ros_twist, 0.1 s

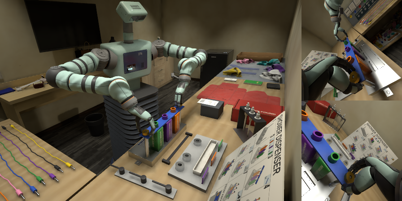R 550 -304 154, -1 -1 -100, 93 37 -1, 35, tips 13 16 105, 20 63 106, 5 64 106. L 477 -13 154, 0 0 -100, -45 89 0, 35, tips 13 -15 105, 20 -63 105, 5 -63 105. Base. Camera 1030 -656 544, -71 58 -40, 65 76 -6

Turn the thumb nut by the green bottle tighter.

right_twist: {linear: {x: -0.001, y: -0.003, z: 0.006}, angular: {x: -0.02, y: -0.02, z: 0.96}}
right_gripper: {position: 0.035}
right_thumb: {thumb_x: 0.000, thumb_y: 0.000, thumb_z: 0.000}
right_index: {index_x: 0.000, index_y: 0.000, index_z: 0.000}
right_middle: {middle_x: 0.000, middle_y: 0.000, middle_z: 0.000}
left_twist: {linear: {x: 0.000, y: 0.000, z: 0.000}, angular: {x: -0.01, y: -0.02, z: 1.00}}
left_gripper: {position: 0.035}
left_thumb: {thumb_x: 0.000, thumb_y: 0.000, thumb_z: 0.000}
left_index: {index_x: 0.000, index_y: 0.000, index_z: 0.000}
left_middle: {middle_x: 0.000, middle_y: 0.000, middle_z: 0.000}
cmd_vel: {linear: {x: 0.000, y: 0.000}, angular: {z: 0.00}}
